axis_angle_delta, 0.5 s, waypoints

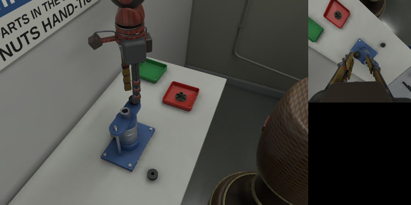R 545 333 210, 1 1 -100, -77 63 0, 43. Camera 229 692 670, 39 -56 -73, -82 -57 0

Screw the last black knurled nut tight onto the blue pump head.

position: -8.5 6.2 -0.4; rotation: 0.00 0.00 1.00 58.8
